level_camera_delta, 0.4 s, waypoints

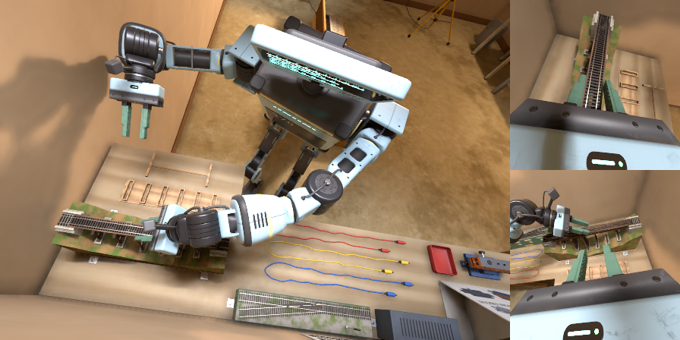R -222 522 363, -5 58 -82, -100 1 7, 30. L -193 671 159, -78 62 9, 12 0 99, 33. Base. Camera 837, 13 87 47, 99 -15 0

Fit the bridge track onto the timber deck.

R500500500 L499505499500500503490 B500499500
